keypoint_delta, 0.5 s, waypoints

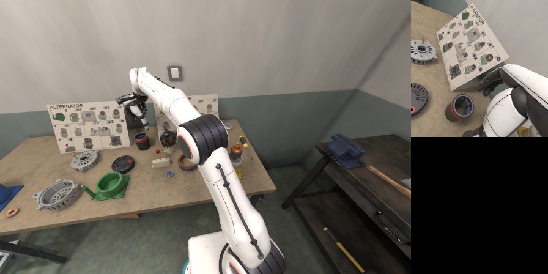R -371 451 635, 1 100 -2, -79 2 62, 100, tips 21 6 177, 33 127 178, 8 127 178, -14 57 94, -31 56 84. Base. Camera 655, 0 66 75, 100 0 0

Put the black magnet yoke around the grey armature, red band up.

R458549514491503503503499503t500500500i500500500m500500500r500500500l501500500 B500500500
